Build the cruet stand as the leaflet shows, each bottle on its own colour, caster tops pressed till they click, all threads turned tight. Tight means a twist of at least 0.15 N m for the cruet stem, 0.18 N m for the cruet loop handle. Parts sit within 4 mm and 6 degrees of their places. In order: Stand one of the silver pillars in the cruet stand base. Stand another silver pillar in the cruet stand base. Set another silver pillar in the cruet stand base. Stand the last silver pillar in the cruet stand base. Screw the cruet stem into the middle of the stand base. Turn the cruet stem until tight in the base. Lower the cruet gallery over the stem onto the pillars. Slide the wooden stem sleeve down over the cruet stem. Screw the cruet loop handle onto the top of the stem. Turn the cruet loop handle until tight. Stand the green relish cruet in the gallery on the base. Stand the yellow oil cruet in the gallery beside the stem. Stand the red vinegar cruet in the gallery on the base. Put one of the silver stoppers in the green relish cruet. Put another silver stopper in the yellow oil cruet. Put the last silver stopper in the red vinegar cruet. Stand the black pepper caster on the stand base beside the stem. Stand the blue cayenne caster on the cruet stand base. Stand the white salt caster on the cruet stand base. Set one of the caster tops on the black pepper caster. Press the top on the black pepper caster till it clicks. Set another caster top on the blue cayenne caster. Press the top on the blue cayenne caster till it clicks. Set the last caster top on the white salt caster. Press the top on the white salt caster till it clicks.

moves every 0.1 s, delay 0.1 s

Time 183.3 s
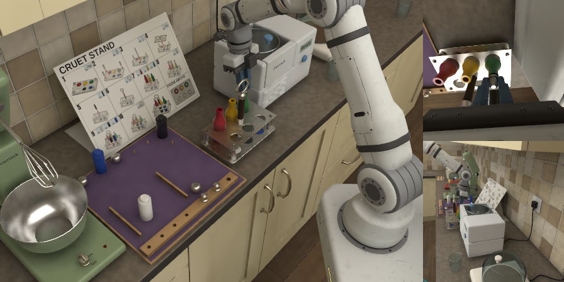C544 R527717527515598486567500574016e563612468

hold
R500501500500500500516
hold
hold
hold
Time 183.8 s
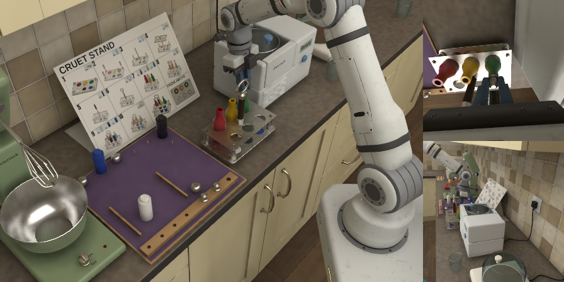C544 R527717527515598486567500574016e563612469

hold
hold
R501498500
R501488500
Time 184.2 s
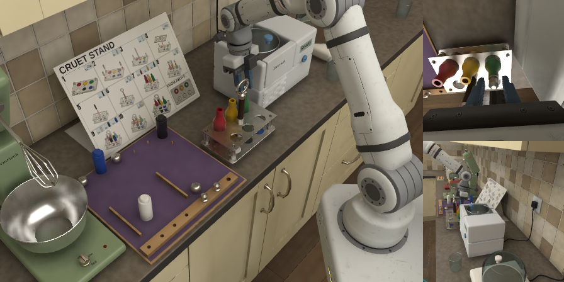C544 R527718527515598486567500574032e562612469

R498477498
R487474490
R475479481
R467494472
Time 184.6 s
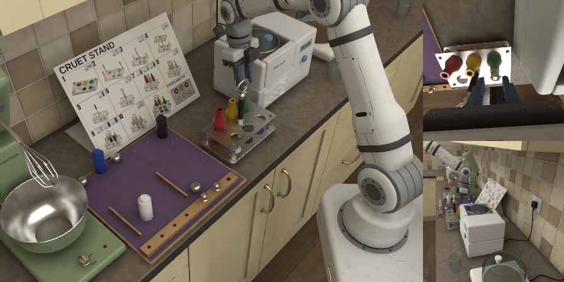C544 R525710525515598486567500574032e563609465

R466507466
R474514457
R483515448
R490515441
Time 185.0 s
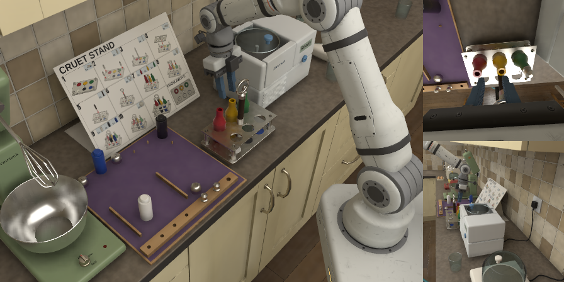C544 R512711511515598486567500574032e558608459

R493516438
R494516438
R495515438
R495516439
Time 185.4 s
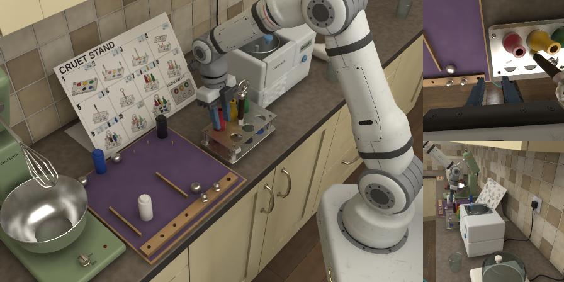C544 R509718486515598486567500574032e557603448

R496520442
R495525450
R496530460
R497530475
